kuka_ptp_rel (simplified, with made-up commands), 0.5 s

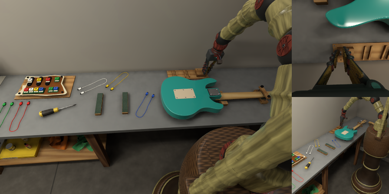R joints 13 46 30 64 3 34 -16, 733 -148 65, 10 0 -99, -2 100 0, 17. Torso joints 392. Base. Camera -89 362 832, 62 -7 -78, -7 -100 3

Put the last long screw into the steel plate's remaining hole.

GRIP(0.0)
